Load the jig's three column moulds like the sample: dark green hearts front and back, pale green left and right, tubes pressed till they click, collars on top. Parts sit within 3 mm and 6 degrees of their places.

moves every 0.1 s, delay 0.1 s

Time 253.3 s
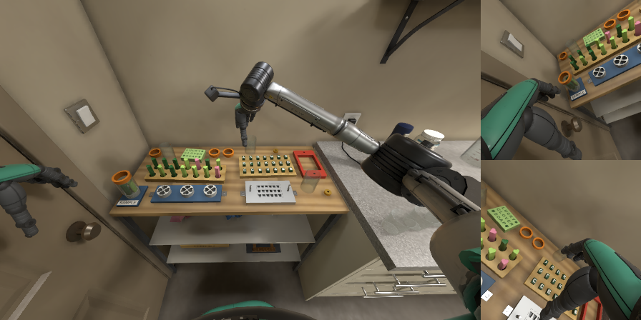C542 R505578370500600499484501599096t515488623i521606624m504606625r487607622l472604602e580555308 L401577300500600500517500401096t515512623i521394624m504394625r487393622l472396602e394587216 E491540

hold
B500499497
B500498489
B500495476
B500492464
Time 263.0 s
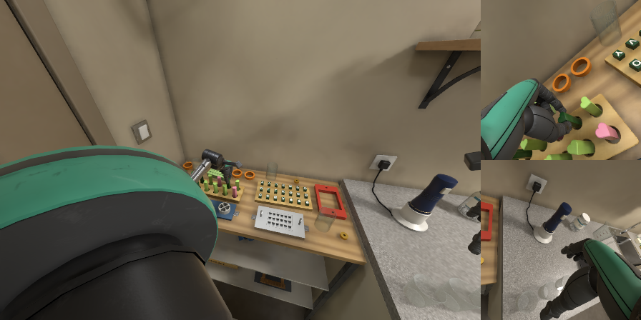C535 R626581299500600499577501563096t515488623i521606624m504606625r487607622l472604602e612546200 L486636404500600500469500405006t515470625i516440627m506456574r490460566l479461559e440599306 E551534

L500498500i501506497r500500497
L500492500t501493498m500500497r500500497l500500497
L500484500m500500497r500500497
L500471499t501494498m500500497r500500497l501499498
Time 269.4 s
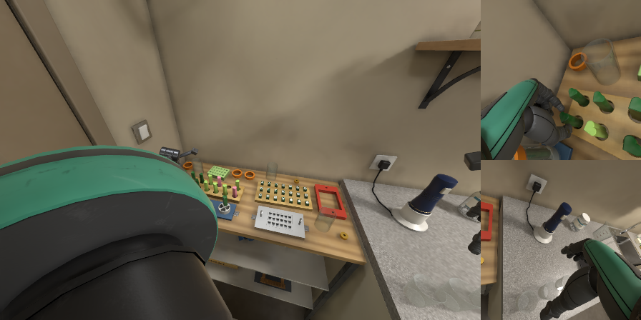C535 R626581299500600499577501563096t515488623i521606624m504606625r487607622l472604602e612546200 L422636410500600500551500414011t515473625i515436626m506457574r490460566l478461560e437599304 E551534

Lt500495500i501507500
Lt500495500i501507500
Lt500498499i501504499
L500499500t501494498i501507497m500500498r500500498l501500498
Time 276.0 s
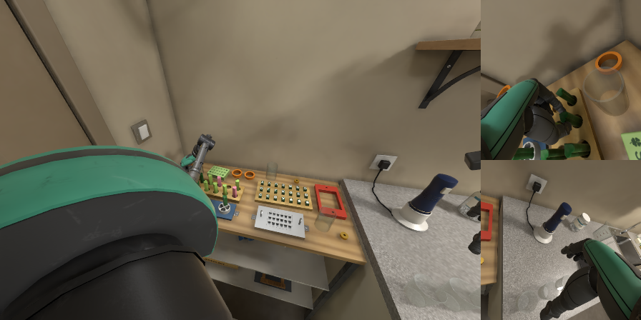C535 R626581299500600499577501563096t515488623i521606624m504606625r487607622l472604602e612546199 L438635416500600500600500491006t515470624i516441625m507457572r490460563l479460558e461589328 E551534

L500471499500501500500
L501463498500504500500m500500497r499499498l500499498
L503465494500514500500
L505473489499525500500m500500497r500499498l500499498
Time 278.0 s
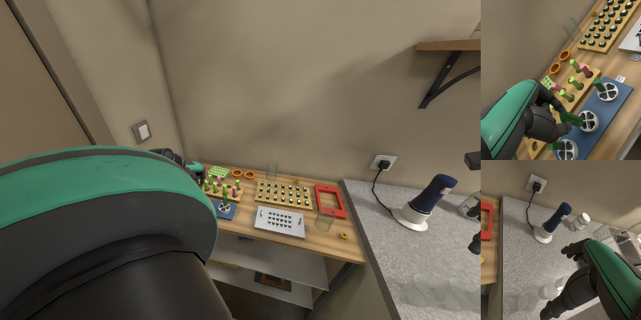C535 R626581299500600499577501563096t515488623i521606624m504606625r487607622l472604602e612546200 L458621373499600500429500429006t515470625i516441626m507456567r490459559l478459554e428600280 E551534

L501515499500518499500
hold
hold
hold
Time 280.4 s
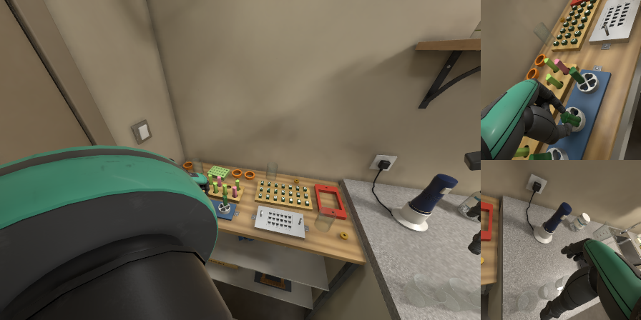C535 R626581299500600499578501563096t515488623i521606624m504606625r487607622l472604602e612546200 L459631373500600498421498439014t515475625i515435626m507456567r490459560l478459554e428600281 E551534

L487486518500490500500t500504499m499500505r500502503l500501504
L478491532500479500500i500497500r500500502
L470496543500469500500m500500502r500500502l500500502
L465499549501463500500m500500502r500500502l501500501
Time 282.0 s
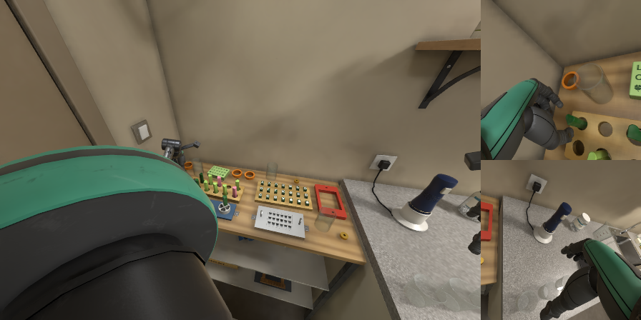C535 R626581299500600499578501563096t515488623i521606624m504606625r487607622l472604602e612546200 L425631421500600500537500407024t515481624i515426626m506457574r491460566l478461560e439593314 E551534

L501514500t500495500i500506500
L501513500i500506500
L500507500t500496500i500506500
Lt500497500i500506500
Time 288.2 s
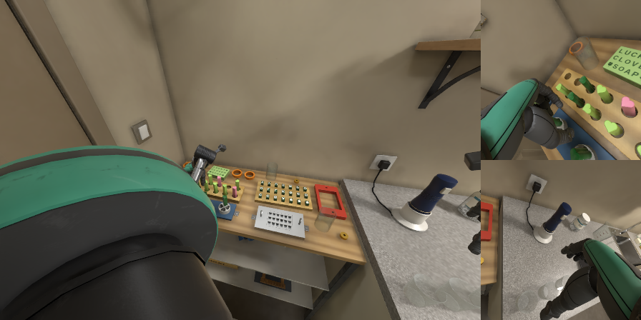C535 R626581299500600499578501563096t515488623i521606624m504606625r487607622l472604602e612546199 L451627395500600500585500448025t515481625i515426625m506455572r490459564l479461559e454605304 E551534

L488513519500475500500m500501501
L494510509500486501500m500501501
hold
hold
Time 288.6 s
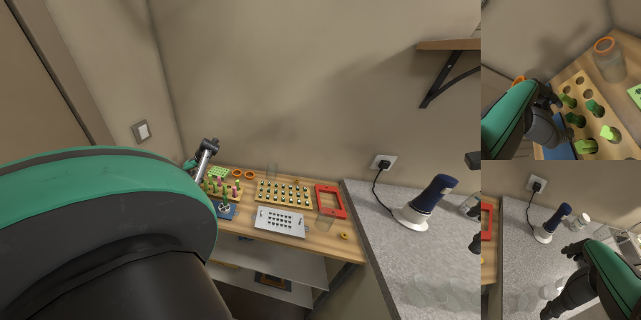C535 R626581299500600499578501563096t515488623i521606624m504606625r487607622l472604602e612546199 L446631401500600500597500476025t515481625i515426625m506456574r490459566l479461560e459602312 E551534

L500500499
L500502500t500496500i500503500
L500508500500499499500t500494500i500505500
L500513500t500494500i500505500
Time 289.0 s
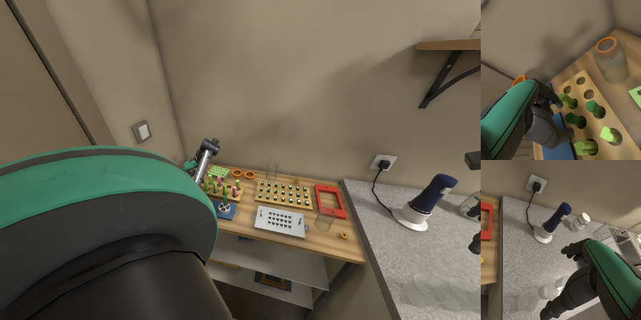C535 R626581299500600499578501563096t515488623i521606624m504606625r487607622l472604602e612546200 L446632402500600500597500476022t515479625i515427625m506457574r490459566l479461560e460602312 E551534

L500512500t500494500i500505500
L500507500t500495500i500505500
L500503500t500495500i500505500
Lt499495500i500505500
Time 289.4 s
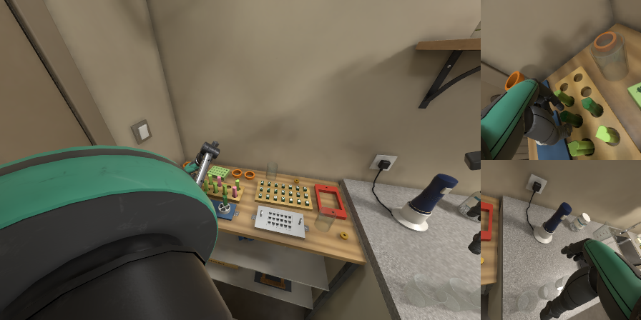C535 R626581299500600499577501563096t515488623i521606624m504606625r487607622l472604602e612546200 L446636402500600500597500476012t515472625i515433626m506457574r490459566l479461560e460602311 E551534

Lt500495500i501505500
Lt500494500i501506500
Lt500499500i500502500
Lt500495498i500505498m500500499r500500499l500499499
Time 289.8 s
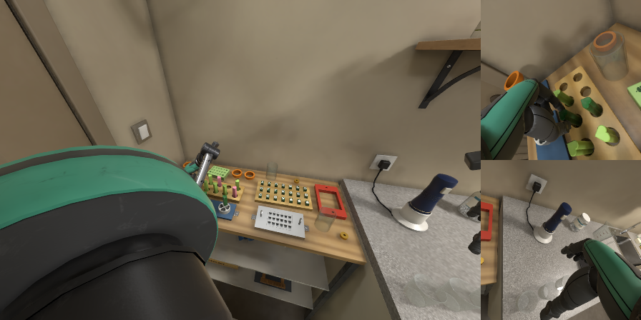C535 R626581299500600499577501563096t515488623i521606624m504606625r487607622l472604602e612546200 L446636402500600500597500476005t515467625i516437626m506457574r490459566l479461560e460602311 E551534

Lt501493498i501506498m500500497r500500497l501500498
L500497500t501491497i501507498l501500497
L500490500m500500497r500500497l501500497
L499481500m500500497r500500497
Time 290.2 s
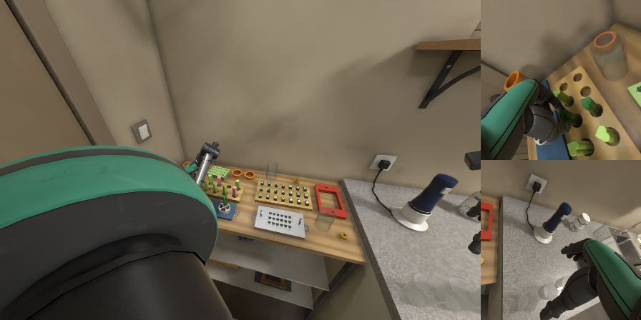C535 R626581299500600499577501563096t515488623i521606624m504606625r487607622l472604602e612546199 L446635402500600500597500476004t515467625i516438626m506456572r490459563l479461557e460602311 E551534

L499468499t500493498m500500497l500499498
L500457499
L498455495500503500500m500500497r499499498l500499499e491494507
L495461489500508500500
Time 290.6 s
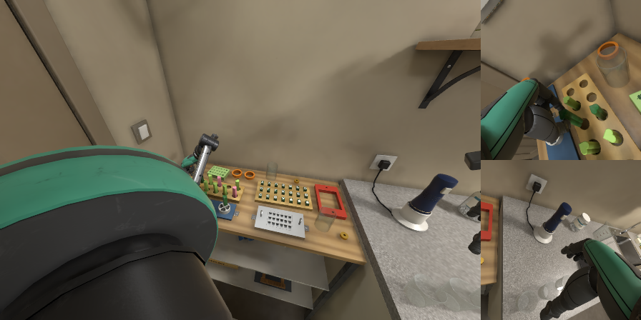C535 R626581299500600499578501563096t515488623i521606624m504606625r487607622l472604602e612546199 L446621401500600500597500476004t515466624i515438626m507456568r490459560l479460555e458600314 E551534

L493476483499520500500
L492490481499531500500
L491498479500538500500
L491499478500540500500
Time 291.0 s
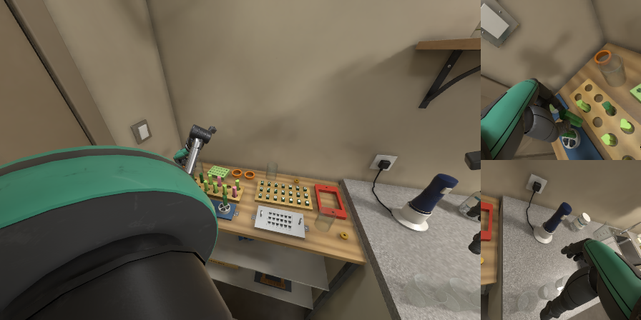C535 R626581299500600499577501563096t515488623i521606624m504606625r487607622l472604602e612546199 L443613395500600500584499446004t515466624i515438626m507456566r490459559l479460554e449604303 E551534

L491499478500541501500e471505458
L491500478500541501500e472501460
L491500478500541500500
L491501478500541499500
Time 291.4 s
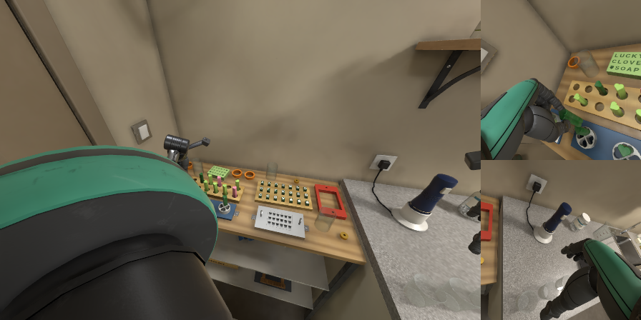C535 R626581299500600499577501563096t515488623i521606624m504606625r487607622l472604602e612546200 L440613386499600500540500408004t515466624i515438626m507456566r490459559l479460554e438605287 E551534

L491502478500542499500
L491505480500542500500
L493511485499541500500
L495518491499541500500
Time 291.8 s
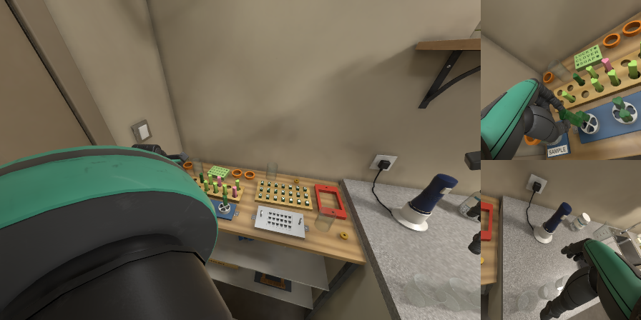C535 R626581299500600499577501563096t515488623i521606624m504606625r487607622l472604602e612546200 L436614377499600500481500402004t515466624i515438626m507456566r490459559l479460554e429601278 E551534

L498522497499541499500
L500523500500541499500
L500521502500537499500
L500517501500531500500
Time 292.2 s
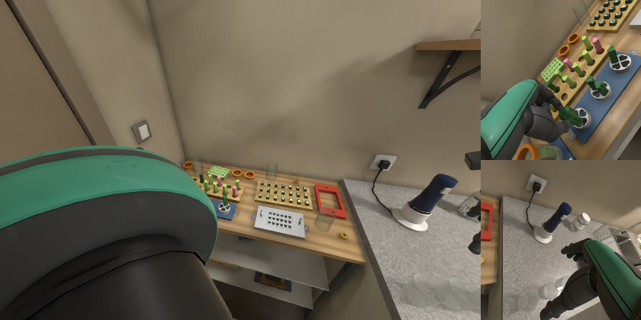C535 R626581299500600499577501563096t515488623i521606624m504606625r487607622l472604602e612546199 L435623376500600500430500429004t515466624i515438626m507456566r490459559l479460554e423596282 E551534

L500510500500518500500
hold
L501500500500501500500
hold
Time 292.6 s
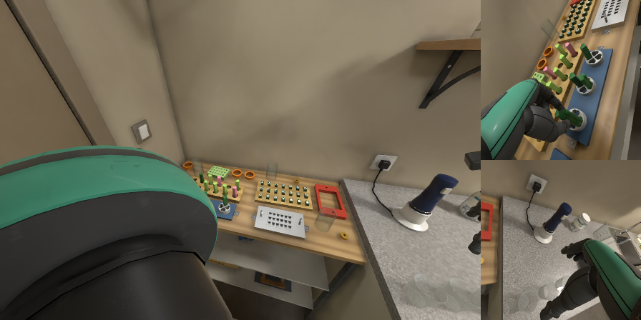C535 R626581299500600499578501563096t515488623i521606624m504606625r487607622l472604602e612546199 L435626376500600500416500446004t515466624i515438626m507456566r490459559l479460554e422595285 E551534

L500500500500499500500
L499503503500496497500
L499505506501494495500t501494499i501508498l500500499
L499506505501496496500
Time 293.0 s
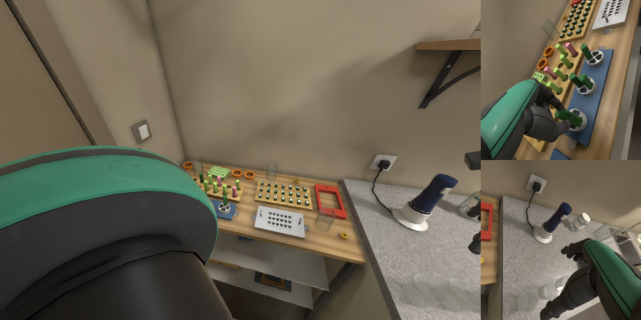C535 R626581299500600499578501563096t515488623i521606624m504606625r487607622l472604602e612546200 L435627377503600500418502443004t515466624i515438626m507456566r490459559l479460554e423596285 E551534

L500504502
L500505500
L500506500
L500509500
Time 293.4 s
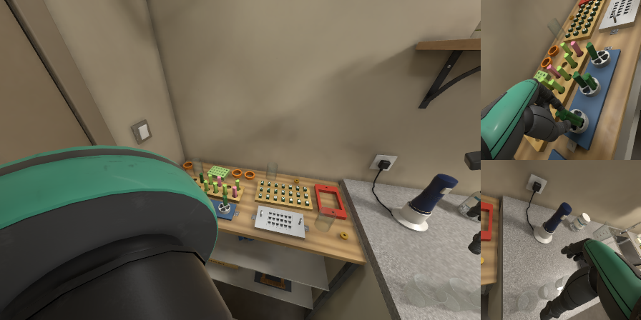C535 R626581299500600499577501563096t515488623i521606624m504606625r487607622l472604602e612546200 L435630378505600501419505442005t515467625i515438626m507456566r490459559l478460553e424596285 E551534

L500510500
L500510499
L500509500
L500505500
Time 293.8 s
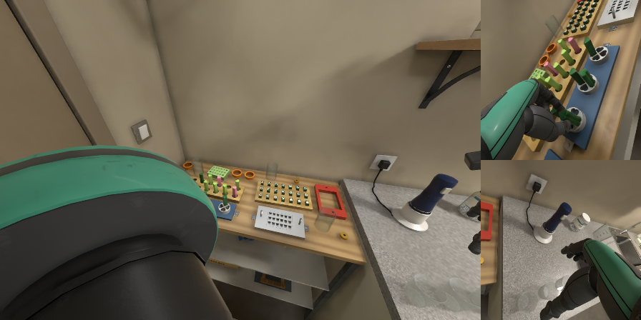C535 R626581299500600499577501563096t515488623i521606624m504606625r487607622l472604602e612546199 L435634378505600501419504442005t515467625i515438626m507456566r490459559l478460553e425597284 E551534

hold
hold
L500499500t501496499i501503499
Lt500499500i500501500
L500498500t500501500i500499500
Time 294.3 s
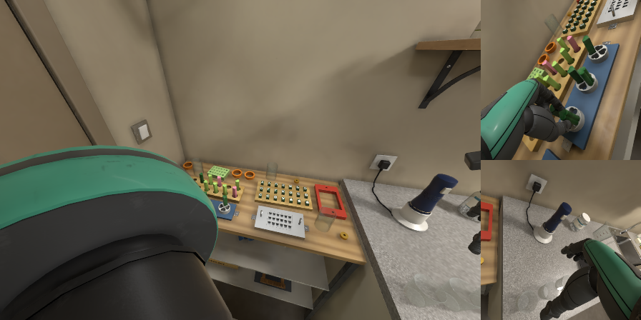C535 R626581299500600499577501563096t515488623i521606624m504606625r487607622l472604602e612546200 L435634378505600501419505442005t515467625i516438626m507456566r490459559l478460553e425597284 E551534

Lt500502500i500499500
Lt500502500i500498500
L500497500t500503500i499497500
L500490500t500508500i499492500m500500502r500500502l500500502
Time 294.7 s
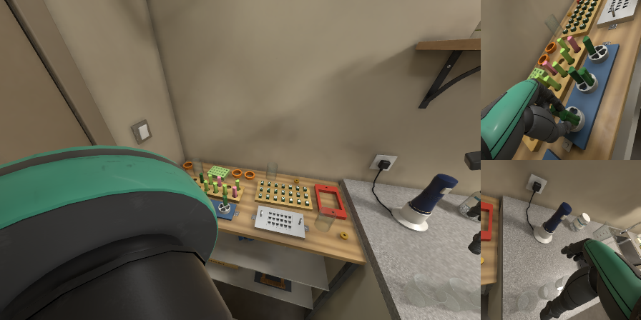C535 R626581299500600499578501563096t515488623i521606624m504606625r487607622l472604602e612546200 L435634378505600501419505442009t515470625i515435626m507456566r490459559l478460553e425597285 E551534

L501484502500499500500t500511499i500490499r500499503l500501504
L505483513500495500500m500500502r500500504
L511486527499490501500i500497500m500500506r500500503l501501503
L518491545499483502500t500501500l501500502
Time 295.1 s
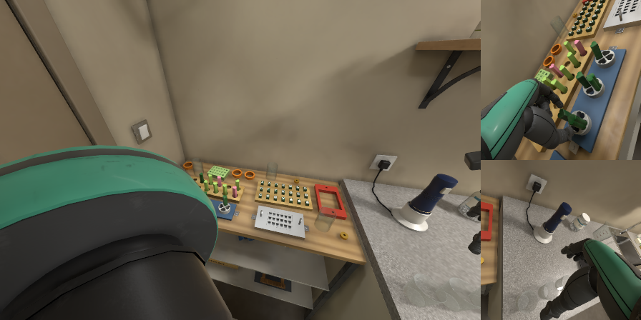C534 R626581299500600499578501563096t515488623i521606624m504606625r487607622l472604602e612546200 L438628383505600501423504436024t515480624i515426625m507457570r490459563l478461558e425596289 E551534

L522496556500476502500r500500502
L524500561500473502500l500500501
L523503558500473502500
L518509544500478502500r500501501
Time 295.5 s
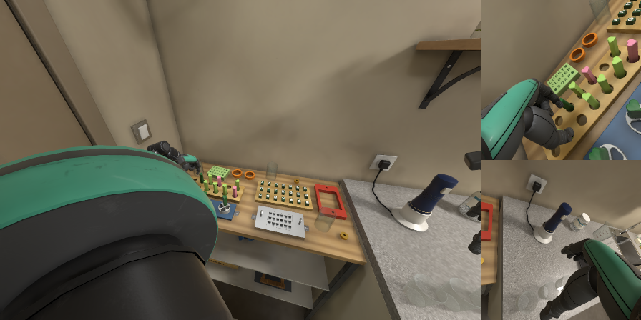C535 R626581299500600499578501563096t515488623i521606624m504606625r487607622l472604602e612546199 L446627407502600500450500413024t515480624i515426626m507456574r490459565l478461559e430594305 E551534

L512514528501484502500
L506512513501491501500r500501501
hold
hold
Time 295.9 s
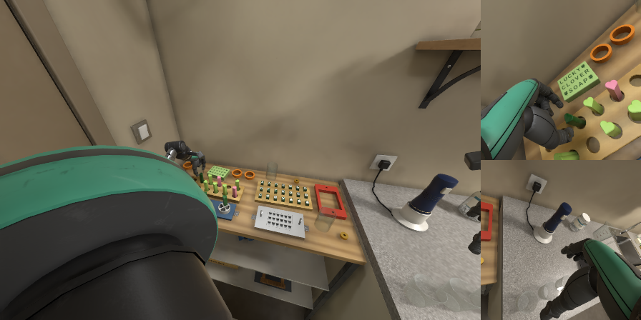C535 R626581299500600499578501563096t515488623i521606624m504606625r487607622l472604602e612546199 L449631414500600500464500407024t515480624i515426626m507456574r490460566l478461559e434594309 E551534

hold
L500506501500501500500t500497500i500503500
L500511502500502500500t500495500i500506500
L501511501500502500500t500495500
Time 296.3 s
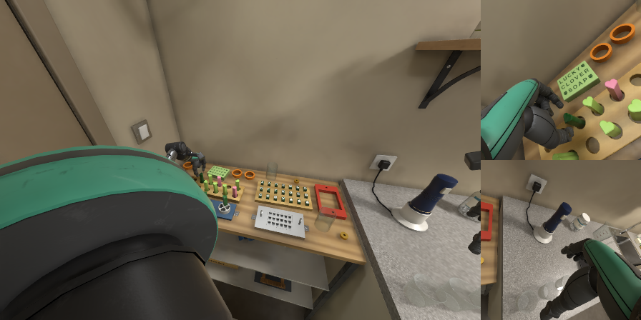C535 R626581299500600499578501563096t515488623i521606624m504606625r487607622l472604602e612546200 L449634415500600500463500407020t515478624i515429626m507456574r490460566l478461559e435594310 E551534

L500507500t500496500i500506500
Lt500496500i500506500
Lt500496500i500506500
Lt500496500i500506500
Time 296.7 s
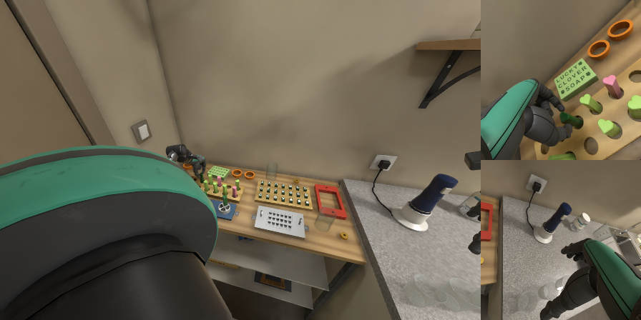C535 R626581299500600499578501563096t515488623i521606624m504606625r487607622l472604602e612546200 L449636415500600500462500407011t515473624i515436626m507456574r490460566l478461559e435594310 E551534

L500500500t500495500i501506500
Lt500495500i501506500
Lt500499499i500503499
L500499500t501495499i501506498m500500499r500500499l501500499
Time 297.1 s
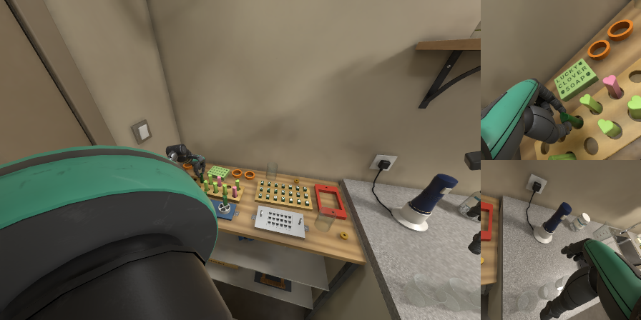C535 R626581299500600499577501563096t515488623i521606624m504606625r487607622l472604602e612546200 L449635415500600500462500408007t515470625i516440626m507456574r490460566l478461559e435594310 E551534

L500497500t501494498i501507497m500500497r500500497l501500497
L500491500t501493498i501506498
L500482500t500493498m500500497r500500497l501500497
L500470500500501500500m500500497r500500497
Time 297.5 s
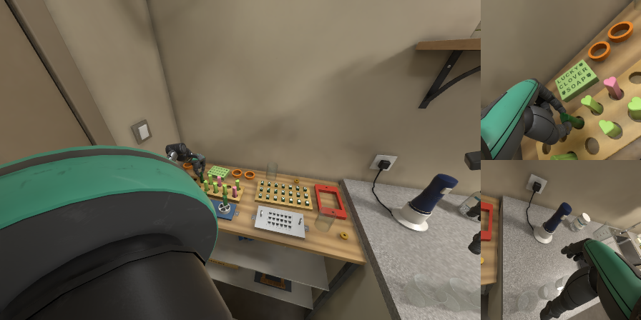C535 R626581299500600499577501563096t515488623i521606624m504606625r487607622l472604602e612546199 L450632415500600500462500408006t515470624i516441625m507456571r490460563l479461556e435593310 E551534

L500461499500504500500t500494499m500500497l500499498
L502461496500514500500
L505467491500525500500m500500498r500499498l500499499
L512479480499533500500e495492505
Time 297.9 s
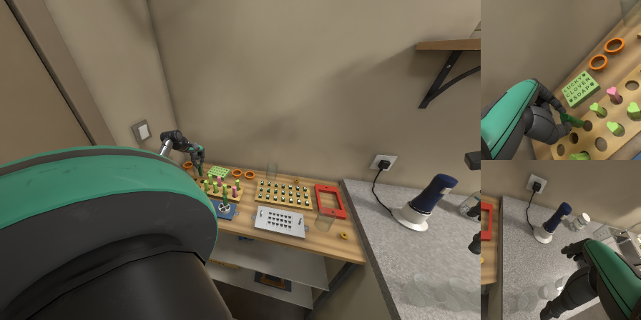C535 R626581299500600499577501563096t515488623i521606624m504606625r487607622l472604602e612546200 L450617413500600501445500416007t515470624i516441625m507456568r490460560l479460554e431589313 E551534

L519490469499538500500
L524497463499540500500
L524500461499540500500
L524500461499540500500
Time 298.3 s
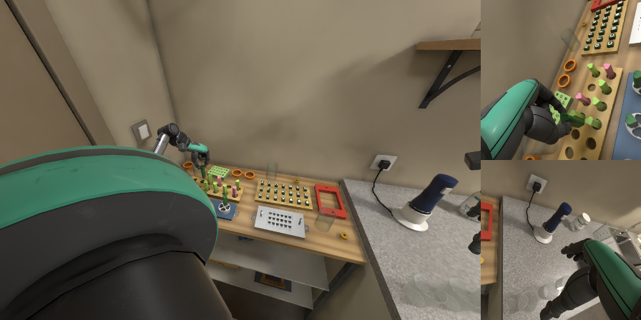C535 R626581299500600499578501563096t515488623i521606624m504606625r487607622l472604602e612546200 L459614399499600501410499457007t515470624i516441625m507456567r490459559l479460554e429588312 E551534

L524501461499541499500
L525500461499541499500
L524501461499540499500e494492503
L524501461499540500500e484480505
